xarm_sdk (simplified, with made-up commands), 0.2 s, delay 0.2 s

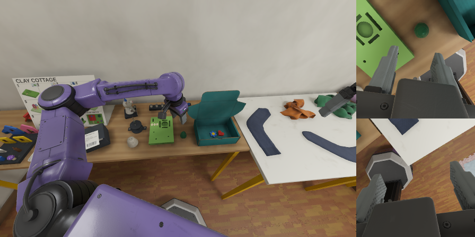R 521 -388 1131, 0 0 -100, 0 -100 0, 94. L 485 141 965, 15 -9 -98, -42 -91 2, 49. Base. Head 18 49. Camera 124 24 1404, 62 21 -76, 32 -95 0
right.set_servo_cartesian([521.3, -388.0, 1131.0, -179.9, 0.0, 0.0])
right.set_gripper_position(850)
left.set_servo_cartesian([484.9, 140.5, 965.2, 179.1, -10.2, -24.8])
left.set_gripper_position(441)
base.move(0.0, 0.0, 0.0)
head.move(18.4, 49.3)

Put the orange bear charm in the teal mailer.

right.set_servo_cartesian([521.3, -388.0, 1131.2, -180.0, 0.0, 0.0])
left.set_servo_cartesian([439.2, 260.1, 972.5, 179.1, -8.0, -17.0])
